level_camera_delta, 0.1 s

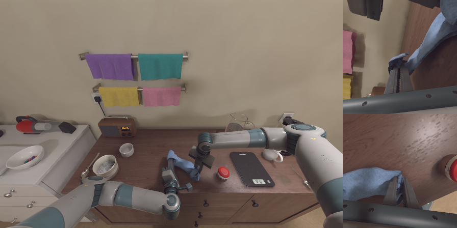R 159 678 368, -1 100 1, 79 1 -61, 15. L -2 624 419, 0 19 98, 35 92 -18, 4. Base. Head 0 35. Camera 802, 0 58 82, 100 0 0

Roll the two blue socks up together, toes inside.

R499496499499501498495 L497495502501502500501 B500500500 E499500
